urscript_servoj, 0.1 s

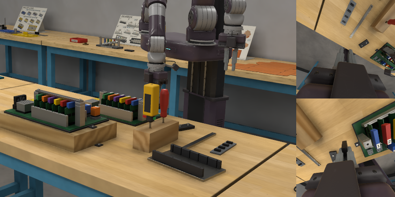R joints -58 55 28 55 0 42 54, 323 242 970, 0 1 -100, 7 -100 -1, 14. L joints 72 1 32 113 0 33 -30, 155 476 1134, 0 0 -100, 67 -75 0, 16. Torso joints 869. Base. Camera 1321 1680 1415, -54 -81 -24, -83 55 4
servoj([-1.0196, 0.9522, 0.4934, 0.9519, 0.0042, 0.7315, 0.9468]) # right
rq_move(218) # right
servoj([1.2524, 0.0207, 0.5573, 1.9751, 0.0054, 0.5826, -0.5277]) # left
rq_move(212) # left
set_torso([0.869])
set_base([0.000, 0.000, 0.0000])

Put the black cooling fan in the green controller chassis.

servoj([-0.9507, 0.7533, 0.5538, 1.1100, 0.0053, 0.7220, 0.8422]) # right
rq_move(255) # right
servoj([1.2516, 0.0187, 0.5574, 1.9769, 0.0052, 0.5815, -0.5267]) # left
set_base([0.000, 0.000, 0.0005])
